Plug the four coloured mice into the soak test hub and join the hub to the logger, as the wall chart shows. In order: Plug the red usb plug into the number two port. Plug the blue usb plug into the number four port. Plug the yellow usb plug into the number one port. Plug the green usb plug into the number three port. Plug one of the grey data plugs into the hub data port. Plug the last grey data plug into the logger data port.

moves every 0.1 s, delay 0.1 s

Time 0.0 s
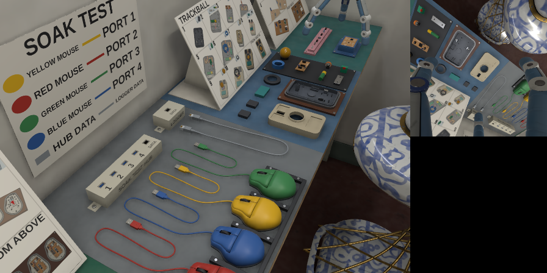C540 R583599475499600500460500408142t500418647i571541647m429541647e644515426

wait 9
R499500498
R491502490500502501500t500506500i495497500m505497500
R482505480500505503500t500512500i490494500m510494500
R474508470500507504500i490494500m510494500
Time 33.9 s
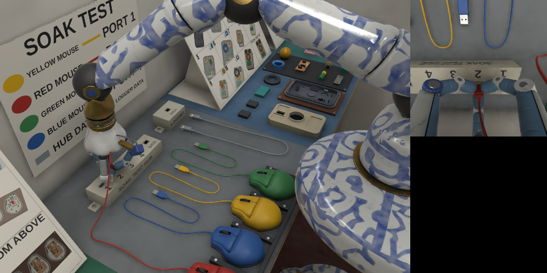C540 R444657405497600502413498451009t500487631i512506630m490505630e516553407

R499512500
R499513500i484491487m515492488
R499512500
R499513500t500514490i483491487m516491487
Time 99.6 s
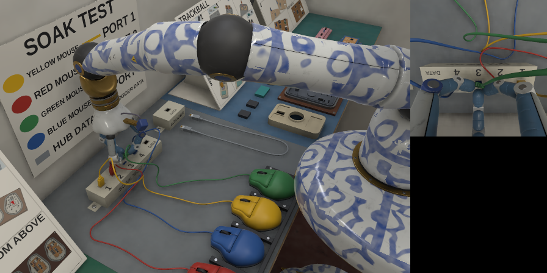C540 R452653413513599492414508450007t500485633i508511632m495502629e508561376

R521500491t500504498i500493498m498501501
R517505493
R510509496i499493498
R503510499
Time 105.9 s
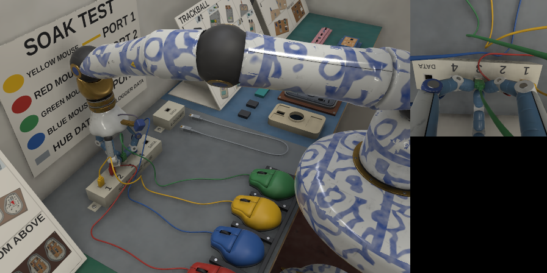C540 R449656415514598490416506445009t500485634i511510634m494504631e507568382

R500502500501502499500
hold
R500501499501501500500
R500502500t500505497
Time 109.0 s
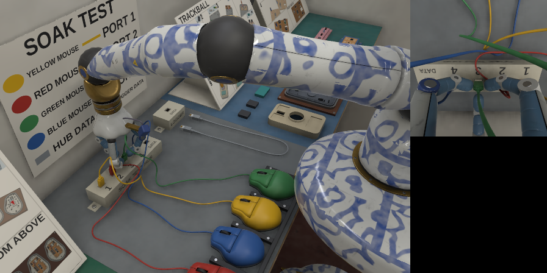C540 R450656414506600496414503450021t500482632i516509633m484509633e509561374

R503498498504501505500
R503498499504501505500
hold
hold
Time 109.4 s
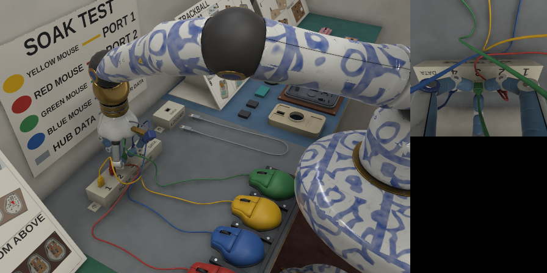C540 R451655414498600501413499451021t500482632i516509633m484509633e511556368

hold
hold
Rt500503500i497498500m503498500
Rt500505500i496497500m505498500
Ri496497500m505498500
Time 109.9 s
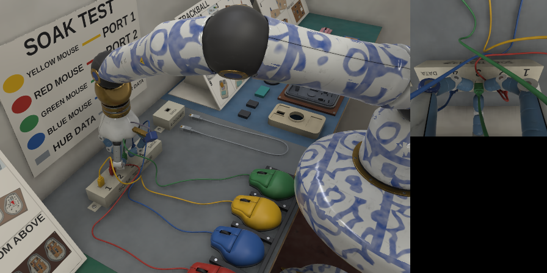C540 R452655414497600502413498451020t500482632i516509633m484509633e511555367

Rt500502500i498499500m505498500
Rt500505496i491495494m508495494
Rt500508495i488493491m511493491
Rt500508494i488493490m511493490
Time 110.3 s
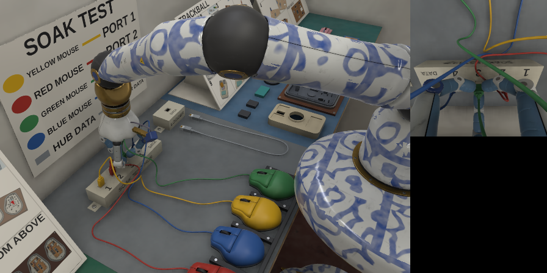C540 R452655414497600502413499451010t500487632i512507633m490506633e511555367

R499501501t500508495i488494491m511494491
R499502501
R499504501i489494492m511494492
R499506501t500508495i488493491m512493491
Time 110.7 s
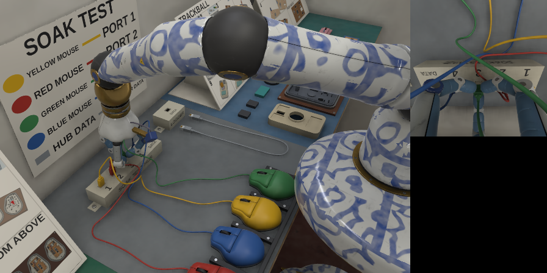C540 R452656414497600502413499451009t500487631i511506632m490506631e511556367

R499508501t500509494i487492490m513493490
R499509501t500511493i486492489m514493489
R500510501i486492490m514493490
R500512501t500512492i485492489
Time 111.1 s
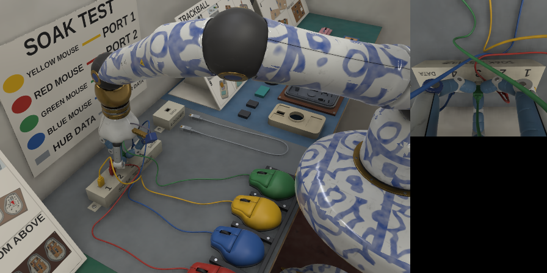C540 R451656414497600502413498451009t500487631i511506631m490505630e510556368

R500513500i484491488m515492489
R500514501
R499514501i483491487m515491488
R499514501t500513492m516491488
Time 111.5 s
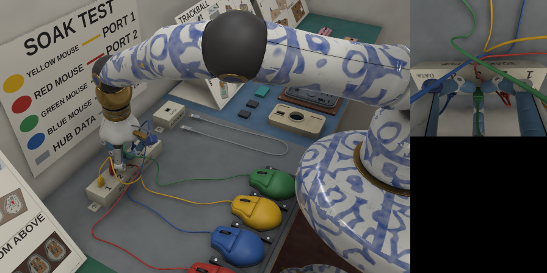C540 R451658414497600502413498451009t500487631i511506631m490506630e510557368

hold
R500507501
Ri485493489
Rt500511494
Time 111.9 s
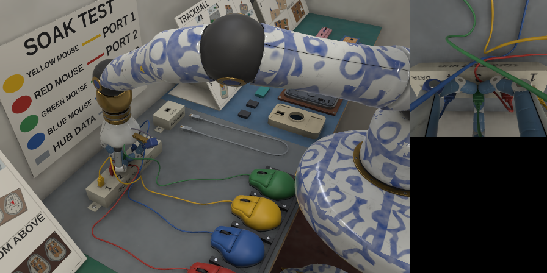C540 R451660414497600502413498451006t500489630i509503629m490506630e510558368

Rt500510494i485494490m515491489
R500505500t500506497i491497494m510494493
R500503500t500498501i500502500m500499500
R500501501t500493503i506506503m494503503
R500499501t500493503i507507503m493503503
R500496500t500493503i508507504m493504503
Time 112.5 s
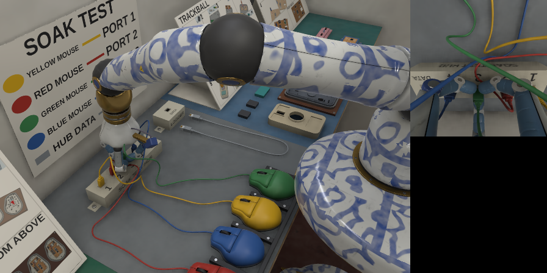C540 R451660414497600502413498451009t500486631i510504629m489507631e510558368

R500492498t500498501i508508504m497502501
R501490498i506506503
R501491499i501501501
R501495500i498498500
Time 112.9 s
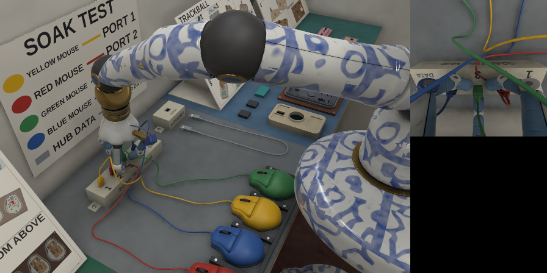C540 R451657414497600502413498451024t500481633i518511633m483510633e510556367

hold
Ri498498499
hold
Rt500503500i497498500m503498500
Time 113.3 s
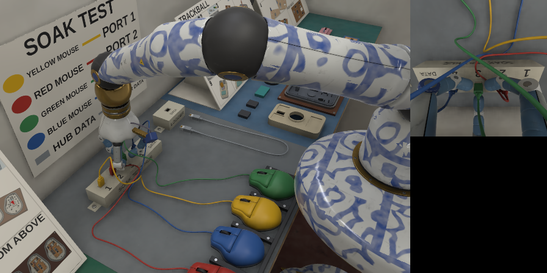C540 R452656414497600502413498451022t500481633i516509633m483510633e511556367

Rt500505500i495497500m505497500
R499500500
Rt500505500i495497500m505497500
Rt500502499i497498498m503498498
Rt500506495i492495493m508495493
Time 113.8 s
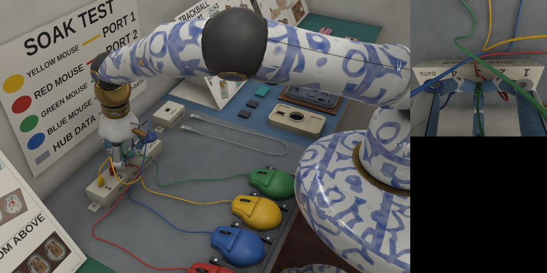C540 R451656414497600502413499451012t500486633i512507633m488507633e510556367

Rt500508493i489494490m511494490
R500500501t500506495i491495493m509495493
hold
Rt500507496
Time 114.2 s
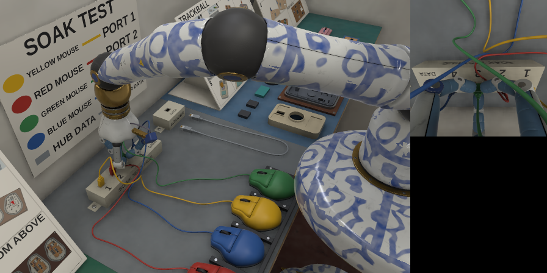C540 R451656414497600502413499451009t500487632i510506632m490506631e510556367

Rt500508494i489494492m510494492
R499500501t500509494i488494491m511493491
Rt500509493i488493490m512493491
R499502501i488493491
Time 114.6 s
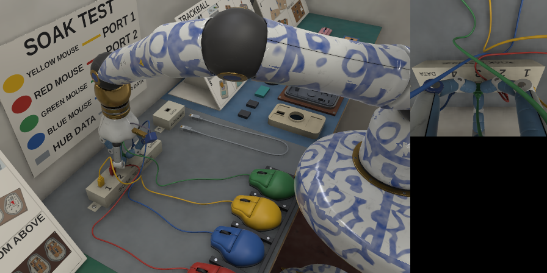C540 R451656414497600502413499451009t500487632i511506631m490506631e510556367

R500504501
R500506501
R499507501
R499509501
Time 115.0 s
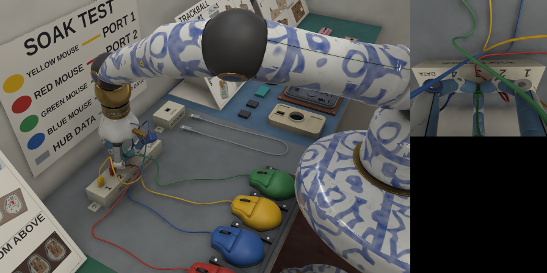C540 R451656414497600502413498451009t500487631i511506631m490506631e510556368

R500511501t500511494i486493490m512493491
R500512501t500511493i485492489m513493491
R499513501t500512492i484492487m514492490
R499511501t500513492i483491487m515492489
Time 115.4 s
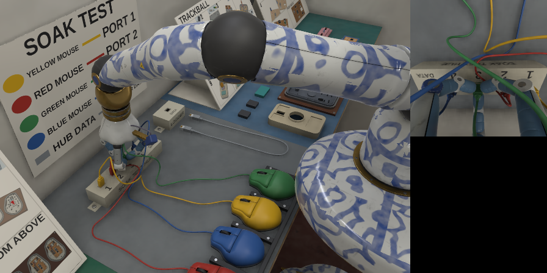C540 R451658414497600502413498451009t500487631i511506631m490505630e510557368

R499513501
Rt500513492i482490487m516491488
Rt500514491i482490486m517491487
hold
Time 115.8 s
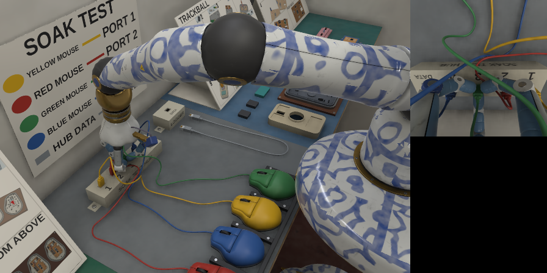C540 R451659414497600502413498451009t500487631i511506630m490506630e510558368

hold
R499507501
R499504501
R499501501
R499499501
R499497501
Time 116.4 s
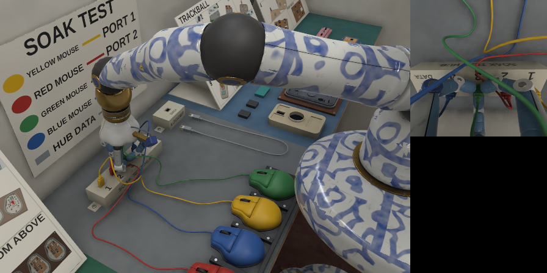C540 R451659414497600502413499451009t500487632i511506631m490506630e510558368

R499496501t500513491i483491487m515491488
Rt500513491i483491487m514492488
Rt500512492i484492488m513492490
Rt500511492i486493489m512493491
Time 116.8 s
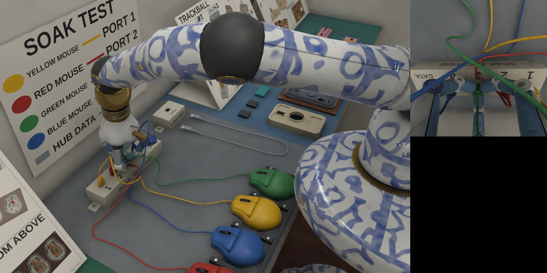C540 R451658414498600502413499451008t500487633i511505632m491506631e510557368

Rt500510493i487493490m511494492
Rt500509494i489494492m509495494
R499497501t500508495i489495493
R500496501i490495493m508495495
Rt500507495
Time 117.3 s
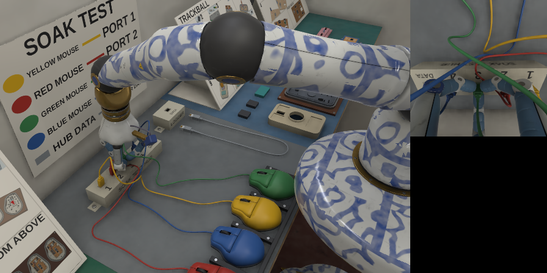C540 R451658414498600502413499451009t500487633i511505633m490506632e510557368

Rt500507496i491496494m507496495
Rt500506496i492496495m506496496
Ri493497495
Rt500505496i493497495m505497496
Rt500502497i496499496m502498497
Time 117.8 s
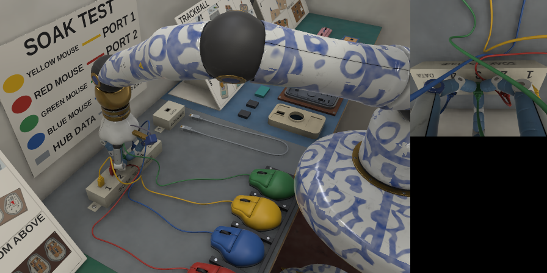C540 R451658414497600502413499451009t500487634i511505633m490506633e510557368

Rt500496499i502502498m496502499
Rt500492500i507505499m493504500
Rt500492500i507505500m492504500
R500500500i506505501
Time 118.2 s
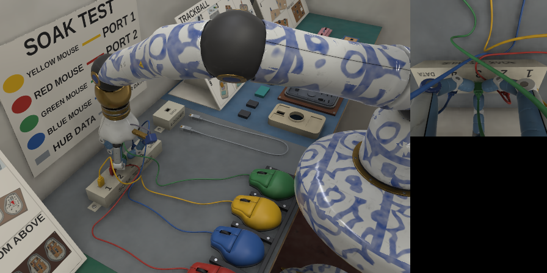C540 R451657414497600502413498451018t500482633i514508632m486508632e510557367

Ri503502501
Rm499501500
hold
Rt500501500
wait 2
R500486500i499499500m501499500
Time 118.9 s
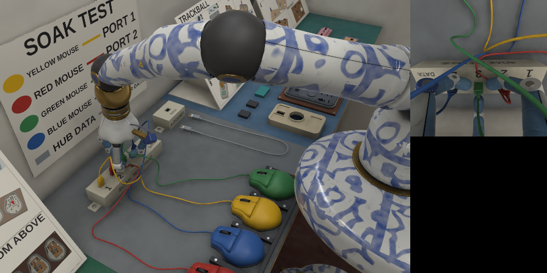C540 R451657414497600502413498451027t500479633i519511633m482511632e510557368

R500471500
R501458500
R502451501
R505450505501500501500
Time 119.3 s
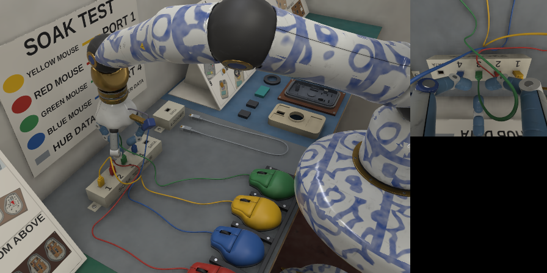C540 R451644414497600502413498451025t500479633i518510633m482510632e512551366

R510456511502500504500e516468498
R520475523505500508500e518466499
R530496534507500511500
R535508539508500513500
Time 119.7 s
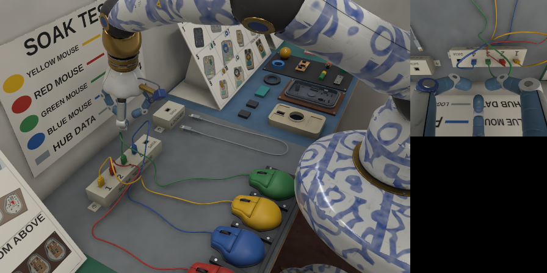C540 R457630421488599507413493451025t500479633i518510633m482510632e519538365

R536511540509500514500
R536511541509500514500
R536512540509500513500
R533512535508500511500
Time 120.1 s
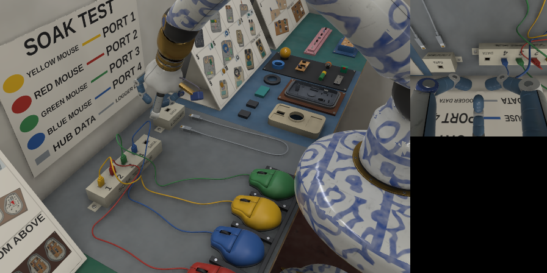C540 R470634438467593518416480449025t500479633i518510633m483510632e527525373

R529511528506501508500e519486543
R527514524505500507500e501502520
R523524522504500508500e479522502
R517533521505500508500
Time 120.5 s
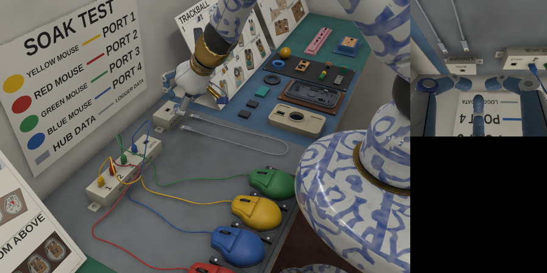C540 R482640450455585526419474447025t500479633i518510633m483510632e533520389

R510539515504499505500
R505540508503499503500
R501536502
R500530500
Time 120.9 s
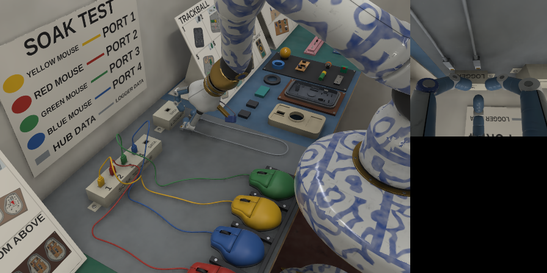C540 R486656456450581530421471446025t500479633i518510633m483510632e520536390

R500517499
hold
hold
hold
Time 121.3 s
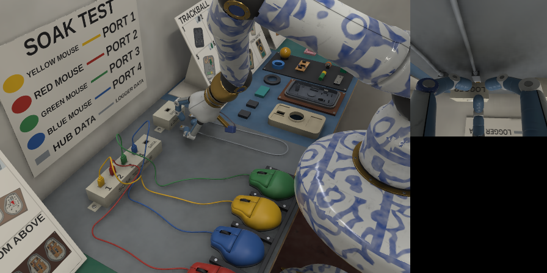C540 R486662456449581530421471446025t500479633i518510633m483510632e516544390

R499500501
R499501501499498499500
R499501502499497499500
R499501502499496499500
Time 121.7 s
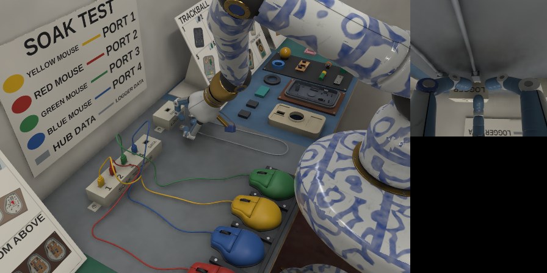C540 R486662456449581529422471445025t500479633i518510633m483510632e516544391

R500502502499496499500
R500502502499496498500
R499502502499496498500
R499503502500496499500
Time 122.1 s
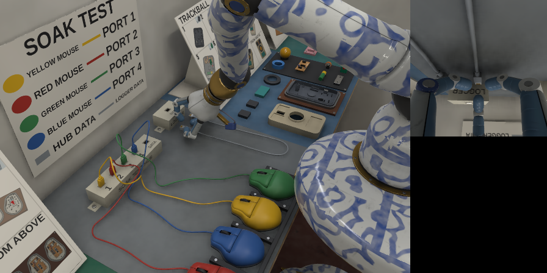C540 R485663457449583525425472441025t500479633i518510633m483510632e516544394

R500504502500497500500
R500504501
R500505500
R500505499
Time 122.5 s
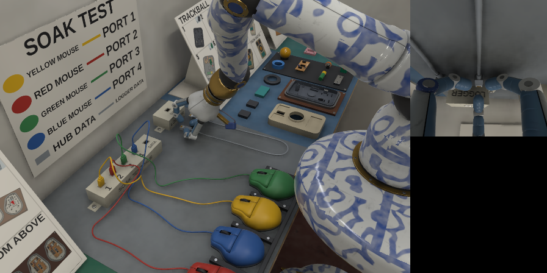C540 R485665457449583523427472438025t500479633i518510633m483510632e516545396

R500505500e497506498
R500504500e497506498
R500500500
Ri501500500
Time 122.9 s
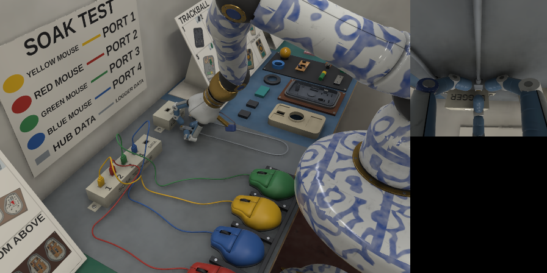C540 R485666457449583523427472438024t500479633i517510632m483510632e515547396

hold
Ri501500500
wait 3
Rt500505500i496498500m504498500
hold
Rt500505500m504498500
